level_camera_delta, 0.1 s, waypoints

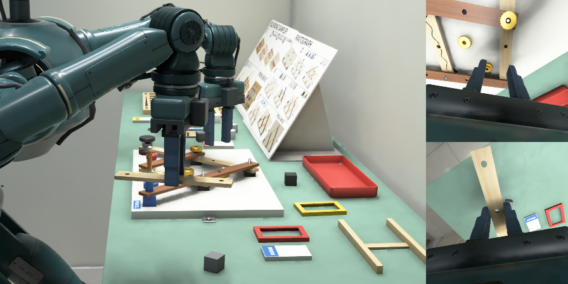R -49 303 989, -1 100 -1, 16 1 99, 24. L 19 368 1475, 0 100 -1, 74 1 67, 37. Base. Camera 442, 1 25 97, 100 -2 0

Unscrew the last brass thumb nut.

R501500501500498500495 L497500504501528499500 B500500500
